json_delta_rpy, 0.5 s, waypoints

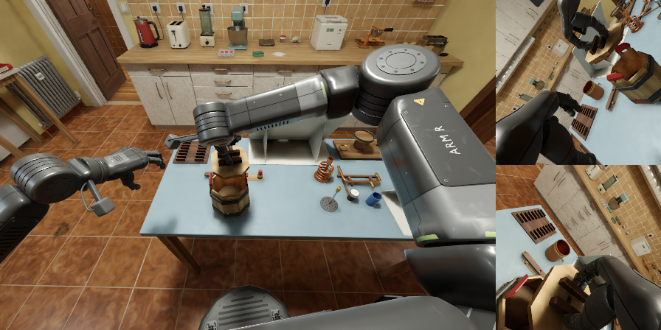R 484 -10 269, 4 -21 -98, 100 3 3, 41, tips 15 10 125, 24 66 126, 7 67 125, -10 43 56, -22 42 51. L 447 230 252, 34 0 -94, -66 71 -24, 72, tips 15 -3 124, 24 -90 125, 7 -90 125, -10 -40 66, -21 -39 60. Base. Head -8 48. Camera 71 -9 671, 66 -10 -74, -14 -99 0

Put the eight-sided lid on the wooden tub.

{"right": {"position": {"x": -3.7, "y": 12.7, "z": -26.8}, "rotation": {"roll": 0.3, "pitch": 0.1, "yaw": -3.5}, "grip": 0.27, "thumb": {"thumb_x": 2.3, "thumb_y": 25.1, "thumb_z": -3.3}, "index": {"index_x": -1.9, "index_y": -13.7, "index_z": -4.2}, "middle": {"middle_x": -0.6, "middle_y": -9.7, "middle_z": -3.7}, "ring": {"ring_x": -0.1, "ring_y": 0.2, "ring_z": 0.0}, "little": {"little_x": 0.7, "little_y": -0.8, "little_z": 0.3}}, "left": {"position": {"x": 0.1, "y": -0.9, "z": 0.1}, "thumb": {"thumb_x": 0.1, "thumb_y": -0.3, "thumb_z": 0.0}, "index": {"index_x": 0.0, "index_y": -0.2, "index_z": 0.0}, "middle": {"middle_x": 0.0, "middle_y": -0.2, "middle_z": 0.0}, "ring": {"ring_x": -0.1, "ring_y": 0.0, "ring_z": 0.3}, "little": {"little_x": 0.2, "little_y": 0.0, "little_z": 0.3}}, "head": {"pan": -0.1, "tilt": 0.0}}
